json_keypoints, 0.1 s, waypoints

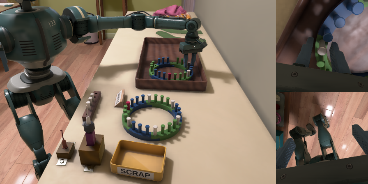R 294 -252 228, 0 0 -100, -28 -96 0, 110. L 466 619 49, 0 0 -100, -40 -92 0, 32. Base. Camera 1136 -317 554, -65 56 -52, 65 76 0
{"right": {"points": [293.5, -251.7, 347.5, 312.0, -189.4, 227.6, 275.6, -314.2, 227.5]}, "left": {"points": [465.6, 619.1, 169.2, 455.7, 595.5, 49.1, 476.6, 643.4, 49.3]}, "base": [0.0, 0.0, 0.000]}

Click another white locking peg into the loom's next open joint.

{"right": {"points": [293.9, -251.1, 346.4, 312.1, -188.8, 226.4, 276.1, -313.7, 226.5]}, "left": {"points": [466.2, 619.3, 174.2, 455.7, 595.5, 54.2, 476.5, 643.5, 54.3]}, "base": [-0.6, 0.3, 0.001]}
